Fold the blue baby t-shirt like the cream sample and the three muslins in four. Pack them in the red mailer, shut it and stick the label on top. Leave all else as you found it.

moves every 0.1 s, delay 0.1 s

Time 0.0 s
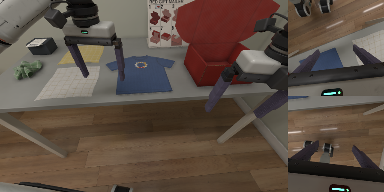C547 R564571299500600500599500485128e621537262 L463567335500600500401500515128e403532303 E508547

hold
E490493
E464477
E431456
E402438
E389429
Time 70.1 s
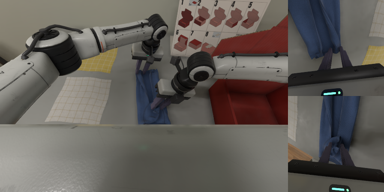C562 R513622300468595497594532509032e609547286 L494624352478597509403480488028e448549304 E500562

R509502501501500490503 L509501501499501493500
R511501501501500490500 L511501501499500493500
R512501501501500490500 L510501501500500494505
R512501501501500491500 L510501501500501494500
R511501501501500491500 L510500500500501494500
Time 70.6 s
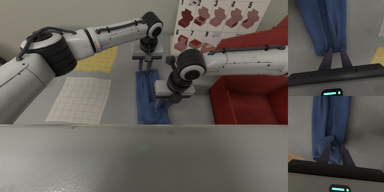C562 R519622300487599499599513509035e602545291 L500625352491599508401492490028e444550304 E500562

R509498501501498493500 L508497500500502496500e497497501
R508493500500497496504 L507494499500503498496
R508488500500496497500 L506489499499504499500
R507485500501496497500 L506485499499504498500
R506484500501496497500e499486502 L504483499499504498507
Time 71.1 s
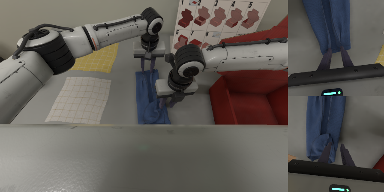C562 R524619301496600500599504514035e600541293 L504621352497600508400498495029e443549304 E500562

R506485500500495497497 L502484498499505499500
R507487499500491498500 L499486497499509500500
R509489498500487499500 L495487495499514500503
R510489498500484500507 L491486490499516500500
R510489498500483500500 L488485486498516501500
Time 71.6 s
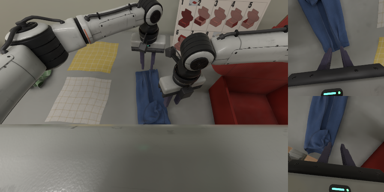C562 R528611300500600500595500531036e602536293 L503613350500600506401499513032e440545305 E500562

R510489498500484500500 L485485483498516501500
R511489497500484499500 L482485480498517501500
R511489496499484499500 L479485477498516501500e472491498
R511490497499484500504 L479486475498516500505
R511491497500484500500 L478488474498516501500
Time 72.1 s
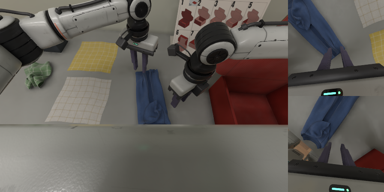C562 R534605298500600500579500561040e609532288 L493604338501600504411499545032e424541304 E500562

R511492496500483500500 L478489473498516501503
R510493496500483500500 L480490473498516501500
R508494496500484500500 L481492473498516501500
R507496497500484499500 L484494475498517501500
R506498497500484499503 L486497476498517500500
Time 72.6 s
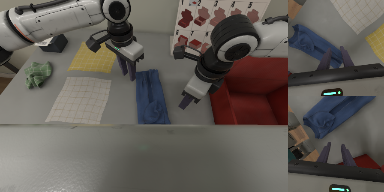C562 R539602296499600500559500581040e613530284 L483599325500600502427499568035e412540301 E500562

R505499497500484500500e505495495 L488499478499516499500
R505500496500484500500 L490500478500515497503
R504500496500484500500 L492500478501516496500e479500489
R504501496500484500496 L492501479501516496500
R504502496500484500500 L492502479501516496500
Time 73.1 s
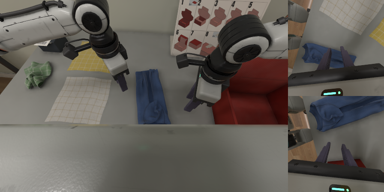C562 R542601295500600500531500595043e616529282 L477599313506600502451501587035e401541296 E500562

R503502495500485500500 L493502479501516496504
R502502495500485500506 L493502479502516496500
R502503495500484500514 L494503478502516496500
R502504495500484499500 L495505478501515496500
R501505496500485499500 L496505480501514496500
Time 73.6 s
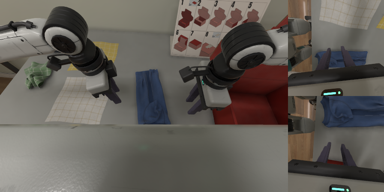C562 R543603292500600500502500600039e617530280 L473600301514599503480500598039e391543289 E500562

R500503498500491500500 L497503488500509498500
R500501499500497500487 L499501496500503499504
hold
hold
hold
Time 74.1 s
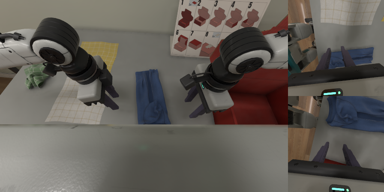C562 R543604291500600500490500600040e617530280 L472601297518598502490500600043e386544285 E500562

L500500500500500500497
hold
hold
R495504497500500501500 L507504496
R490507495 L514508491
R488509494500500501500 L518510488
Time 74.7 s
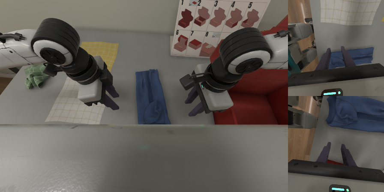C562 R542604291500600500490500600040e617531280 L473602296518598502490500600040e387544286 E500562

R487509494500500501500 L518510488
R488509493 L517510488
R488508494500500501500 L517510488
R488508494500500502500 L517510488
R488509494500500502503 L517510488500500500503
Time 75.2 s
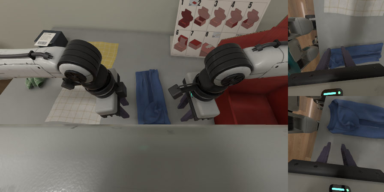C562 R536609287498600500490500600040e612534285 L483607290517598502490500600040e396549292 E500562

R488509494 L518510489
R488508494 L517510489
R488508493499500501500 L517510488e519506508
R488509494499500501503 L517510488500500500503
R488509494500500501503 L517510489500500500496
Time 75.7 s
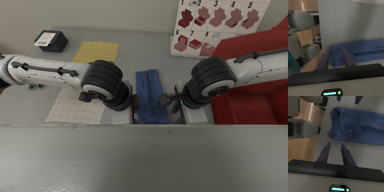C562 R529614284496600500490500600040e606538290 L492613283517599502490500600043e407554296 E500562

R489508494500500502503 L516509489
R493504496500500501495 L510505493
L504502498500501500506
L500500500
hold
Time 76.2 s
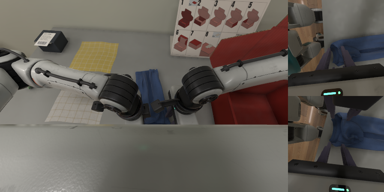C562 R525617281495600499490500600038e602541292 L499617279517599502491499600039e415557298 E500562

hold
hold
R499509500501500500500 L500508500501500500500
R498517500503500501500e497508500 L500516500502500500500
R498518500503500501500e498508500 L500518500503500500500
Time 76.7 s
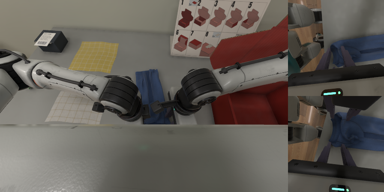C562 R524619282495600501491499600038e602542292 L498619279517599503491499600039e415557298 E500562

R498515500503500500500 L500516500503500500500
R498512500503500500500 L500513500503500500500
R499510500503500500500 L500510500503500500500
R500507500 L500507499
R500505500 L500505500
